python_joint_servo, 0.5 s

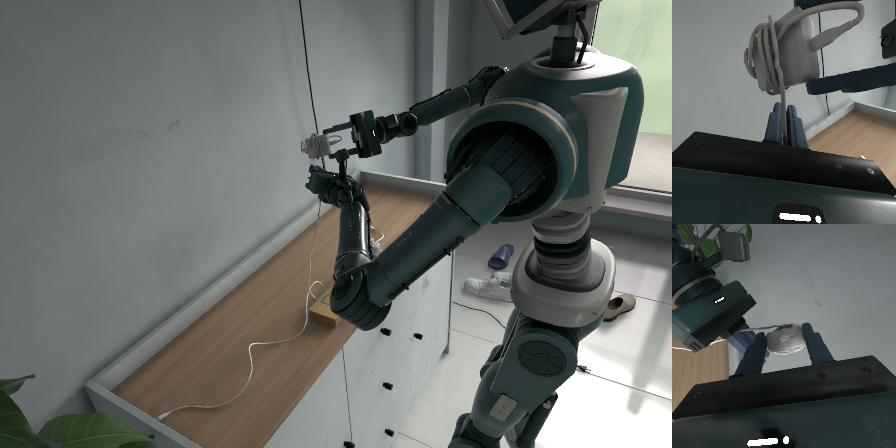R joints 72 49 -90 109 96 8 89, 525 -21 392, 52 85 -1, 30 -17 94, 50. L joints 38 29 -61 104 -31 -29 -128, 567 -2 322, 84 -54 1, -49 -77 -41, 6. Torso joints 486. Base. Camera -104 895 809, 49 -71 -50, -84 -53 -8
right.servo_j([1.255, 0.855, -1.562, 1.911, 1.675, 0.148, 1.545])
right.gripper.move(0.050)
left.servo_j([0.663, 0.499, -1.072, 1.809, -0.540, -0.502, -2.240])
left.gripper.move(0.006)
torso.move(0.486)
base.move(0.000, 0.000, 0.000)

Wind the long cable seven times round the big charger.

right.servo_j([1.094, 0.842, -1.364, 1.913, 2.098, 0.047, 1.883])
right.gripper.move(0.040)
left.servo_j([0.663, 0.502, -1.069, 1.805, -0.542, -0.495, -2.237])
left.gripper.move(0.008)
